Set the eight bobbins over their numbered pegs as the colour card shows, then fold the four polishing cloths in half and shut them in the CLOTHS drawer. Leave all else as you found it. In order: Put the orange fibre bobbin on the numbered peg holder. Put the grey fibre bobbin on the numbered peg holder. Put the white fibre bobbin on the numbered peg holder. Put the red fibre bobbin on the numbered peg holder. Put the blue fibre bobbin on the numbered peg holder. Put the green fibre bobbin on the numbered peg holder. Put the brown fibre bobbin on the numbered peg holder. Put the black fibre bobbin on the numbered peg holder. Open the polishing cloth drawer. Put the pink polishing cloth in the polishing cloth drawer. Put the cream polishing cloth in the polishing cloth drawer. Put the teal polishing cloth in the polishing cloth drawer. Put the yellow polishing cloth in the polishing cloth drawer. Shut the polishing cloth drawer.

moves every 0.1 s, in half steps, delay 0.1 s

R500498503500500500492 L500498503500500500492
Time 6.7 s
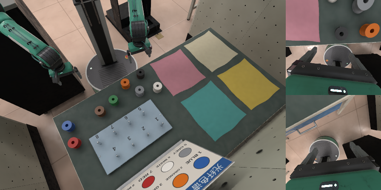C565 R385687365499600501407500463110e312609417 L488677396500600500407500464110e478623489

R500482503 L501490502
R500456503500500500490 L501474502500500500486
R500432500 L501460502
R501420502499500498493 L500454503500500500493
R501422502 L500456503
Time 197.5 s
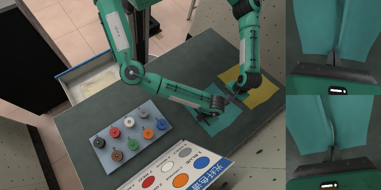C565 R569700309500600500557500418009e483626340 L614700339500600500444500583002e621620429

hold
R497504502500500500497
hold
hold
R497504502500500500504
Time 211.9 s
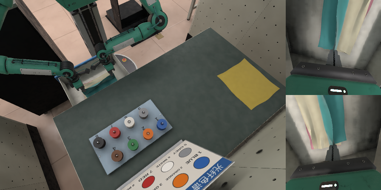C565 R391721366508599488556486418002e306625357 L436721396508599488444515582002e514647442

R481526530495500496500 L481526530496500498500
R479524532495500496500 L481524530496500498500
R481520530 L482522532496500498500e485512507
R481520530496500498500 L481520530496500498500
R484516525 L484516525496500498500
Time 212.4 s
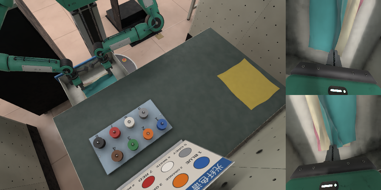C565 R386727373511598485555481419002e303627362 L431727404510598484445519581002e510652445

R486512521 L486512521
R489508516499500498500 L489508516499500498500
R494506512 L494506512
R496502508
hold
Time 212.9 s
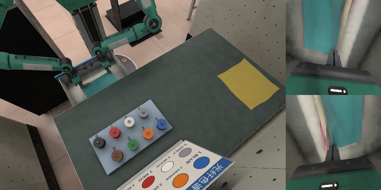C565 R384730377512598483555480419002e302628365 L428730408512598483445520581002e507654447

L500498503
hold
R501498502498500501530 L500500503499500498530
hold
R501498502499500498500
hold
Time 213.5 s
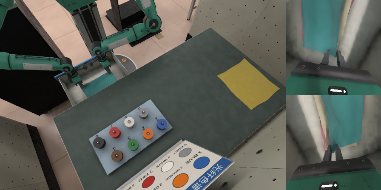C565 R383730377511598483555480419024e302628365 L428730408512598483445521581033e507654447

R498500501500500500500
hold
hold
hold
R498486507496500498500 L496486505497500500500
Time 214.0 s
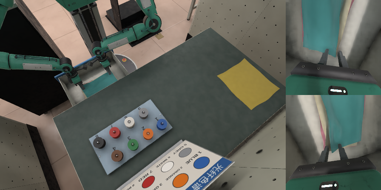C565 R383731377512598483555479419032e301628365 L428730408512598483445521581032e507654447

R496472511495500496500 L495474509495500496500
R493460511 L496462511
R496454508499500498504 L496454508497500500504
R496446505501500502500 L498444504501500502500
R499436506502500503504 L498436504505500504507e513484485
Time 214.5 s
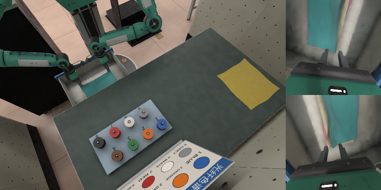C565 R382722379514597481555476420036e298624365 L427722410513597480445524580036e508654447

R500426503506500505500 L500426503506500505500e515480481
R501418502509500505505 L501420502506500505504
R500412500509500505500 L501414502509500505500
R501410502508500507503 L503410500509500505504
R510410497509500508500 L509410495509500505500
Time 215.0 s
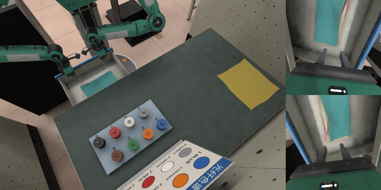C565 R382702379509599487556484418048e295615361 L427702410509599487444516582049e511650443

R521414488509500508500e514476469 L521414488509500505500
R540428476509500505500 L541428478509500505500
R558442467506500505500 L558442467508500507500
R569460462506500505500 L568460460506500505500
R575468457505500504500 L575470457505500504500
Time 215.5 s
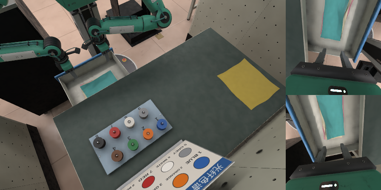C565 R392683373504600494556493418048e300611354 L436683404503600495444506583049e519643440

R577474455505500504500 L575476457504500502500
R577476455504500505500 L575476457504500502500
R579478459502500503500 L578478457504500502500
R580480463503500500500 L580482460504500502500
R584484465503500500500 L584486465e548460519
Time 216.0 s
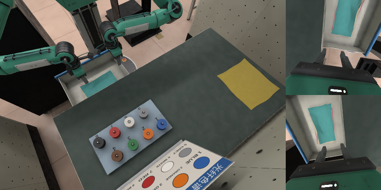C565 R412677361501600499556499417048e318621345 L456677392501600499444501583049e532633442

R584488468 L587488468501498502500
R586492471 L586492471
R589494474 L588494472
R589494474 L589496474
R589494474 L589496474
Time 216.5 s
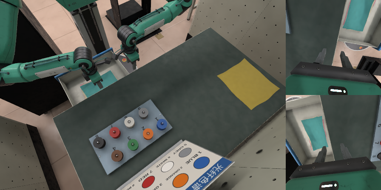C565 R434675352500600500556500417048e341628340 L479675383500600500443499582049e543625448

R589496474 L587496475
R589496474 L588496472
R586496474 L588496472
R586494474 L588496472
R588494472 L588494472
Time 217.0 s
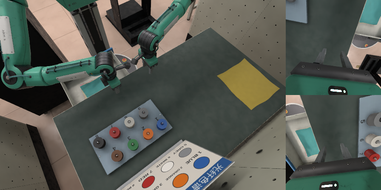C565 R457675344500600500556500417048e363630337 L502675375500600500443499582049e550618454

R588494472 L589494474
R589496474 L588496472
R586494474 L585496472
R586494474 L586496474
R583494473 L584494475
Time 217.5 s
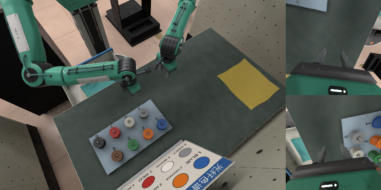C565 R480674337500600500556500417048e386627338 L525674367499600501443499582049e553614456

R577496475 L577496475e503482488
R570496479 L571494477e502482483
R561496480 L561494480
R552494482 L551496483
R545496486 L543496484
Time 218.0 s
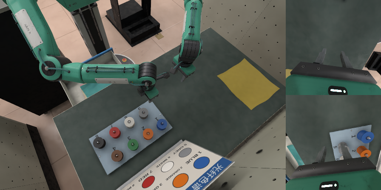C565 R499674331500600500556500417048e406621342 L544674361499600500443499582049e554610454

R537496489 L536496487
R528498491 L528496491
R519496492 L521496494
R509496495 L510496497
R502496499498500501500
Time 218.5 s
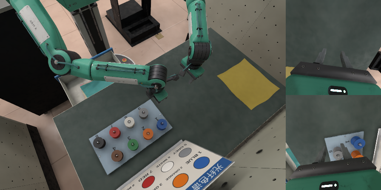C565 R508673328500600500556500417048e416617346 L552673358499600500443500582049e553608451

hold
R497498502
hold
hold
R494498499
R492500499 L494498499
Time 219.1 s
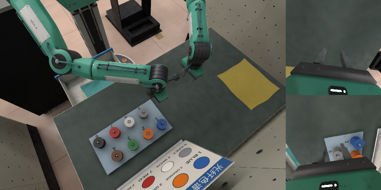C565 R508673328500600500556500417048e417616346 L553673358500600500443500582049e553608451

hold
hold
hold
B500501500
B502505500
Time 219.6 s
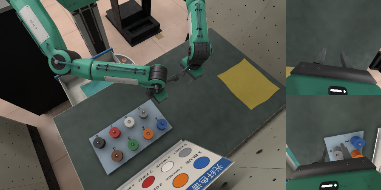C565 R507674327500600500556500417048e416617346 L552673358500600500443500582049e553608451

B505512500
B509521500
B512529500
R504498505500500500500 B515536500
R502498503 B517543500
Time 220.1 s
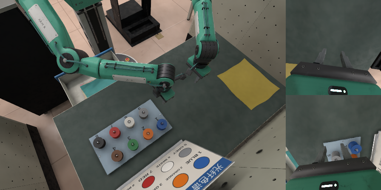C565 R517674329500600500556500417048e425617348 L562673360500600500443500582049e561608453

B520549500
B522555500
B524559500
B526563500
B527565500
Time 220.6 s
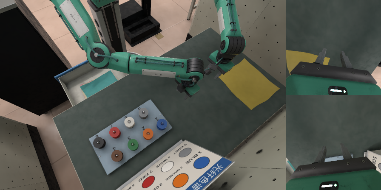C565 R547674336500600500556500417048e452617354 L591673366500600500443500582049e589608459

B528568500
B528569500
B528569500
B527568500
B527565501
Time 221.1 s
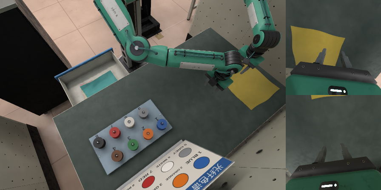C565 R584674344500600500556500417048e489617361 L629673374500600500443500582049e626608467

B526562501
B524558500
B521553500
B519548500
B517541500
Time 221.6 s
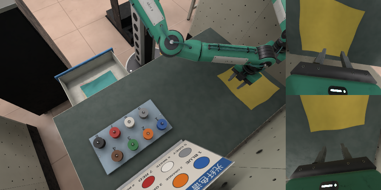C565 R617674351500600500556500417048e522617368 L661673381500600500443500582049e659608474

B514534500
B511526500
B508519500
B504511500
hold
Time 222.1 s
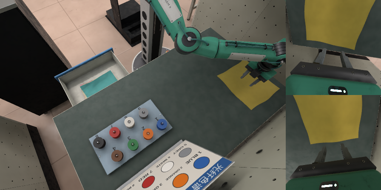C565 R632674354500600500556500417048e539617372 L677673385500600500443500582049e677608477

hold
hold
hold
hold
hold
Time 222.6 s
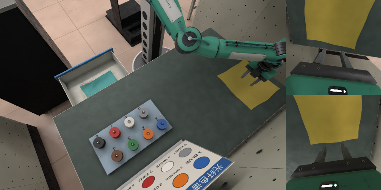C565 R632674354500600500556500417048e541617373 L677673385500600500443500582049e678608478

hold
hold
hold
hold
R497506500 L497506500
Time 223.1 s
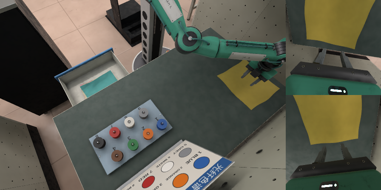C565 R632674354500600500556500417048e541617373 L677673385500600500443500582049e678608478

R496514498 L498514497
R495524496500502500500 L498524497500502500500
R494530495 L498530494
R494536495 L497534492500502500500
R494536495500502500500 L498534491
